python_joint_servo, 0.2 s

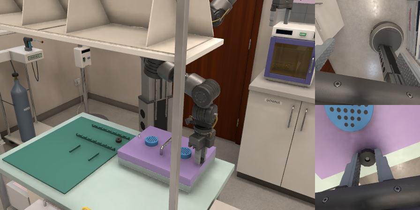R joints 77 20 -92 42 -76 -3 99, 644 -298 84, 0 0 -100, -22 98 0, 26. L joints -12 140 27 114 -72 46 139, 400 412 511, 0 0 -100, 0 -100 0, 110. Torso joints 928. Base. Camera 1314 -957 760, -75 50 -43, 55 83 1
right.servo_j([1.338, 0.348, -1.611, 0.733, -1.328, -0.060, 1.735])
right.gripper.move(0.026)
left.servo_j([-0.205, 2.436, 0.467, 1.991, -1.263, 0.808, 2.430])
left.gripper.move(0.110)
torso.move(0.928)
base.move(0.000, 0.000, 0.000)

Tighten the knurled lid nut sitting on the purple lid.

right.servo_j([1.337, 0.347, -1.609, 0.730, -1.328, -0.061, 1.743])
right.gripper.move(0.018)
